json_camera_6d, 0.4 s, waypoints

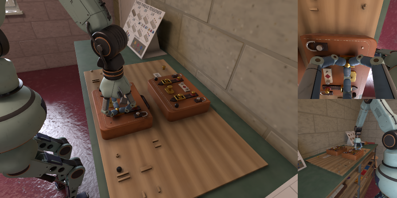R -109 44 618, -3 78 63, -99 -8 6, 10, tips 0 -13 131, 11 6 132, -12 6 133. Base. Camera 503, 3 -78 -63
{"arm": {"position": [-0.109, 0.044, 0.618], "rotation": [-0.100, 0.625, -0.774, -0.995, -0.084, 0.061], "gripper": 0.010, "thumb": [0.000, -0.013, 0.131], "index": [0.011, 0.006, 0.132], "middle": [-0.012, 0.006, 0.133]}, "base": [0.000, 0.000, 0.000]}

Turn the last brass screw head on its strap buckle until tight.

{"arm": {"position": [-0.109, 0.044, 0.617], "rotation": [0.471, 0.566, -0.677, -0.882, 0.277, -0.381], "gripper": 0.017, "thumb": [0.000, -0.017, 0.132], "index": [0.014, 0.008, 0.132], "middle": [-0.015, 0.008, 0.133]}, "base": [0.000, 0.000, 0.000]}
